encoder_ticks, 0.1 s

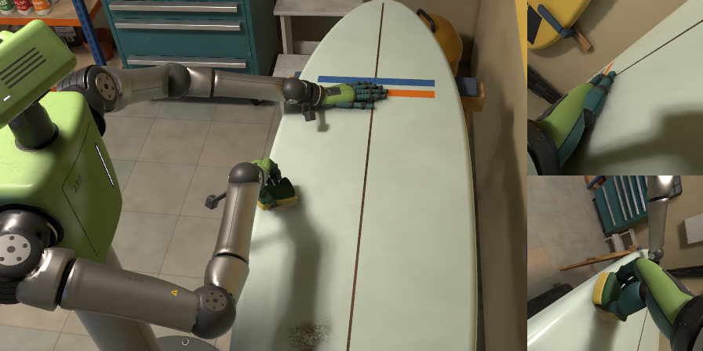R joints 67 3 -90 92 63 -47 -29, 416 228 911, 37 15 -92, -37 93 1, 34, tips 15 17 125, 21 66 126, 4 65 126, -13 64 122, -28 58 109. L joints 22 54 -27 63 32 -13 30, 637 592 832, 44 11 -89, -86 -22 -45, 30, tips 56 -104 74, 27 -144 97, 4 -154 102, -18 -145 97, -40 -123 85. Camera 625 -769 2075, -14 66 -73, 99 10 -10
2813,2082,1024,3094,2759,1518,1721,34,15,17,125,21,66,126,4,65,126,-13,64,122,-28,58,109,2297,2661,1745,2767,2417,1898,2386,30,56,-104,74,27,-144,97,4,-154,102,-18,-145,97,-40,-123,85

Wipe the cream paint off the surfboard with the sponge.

2812,2103,1024,3102,2771,1520,1707,19,15,28,124,21,60,125,4,61,125,-12,62,121,-28,58,109,2315,2664,1709,2752,2443,1888,2376,14,56,-103,75,26,-139,101,4,-148,108,-17,-143,99,-40,-123,85
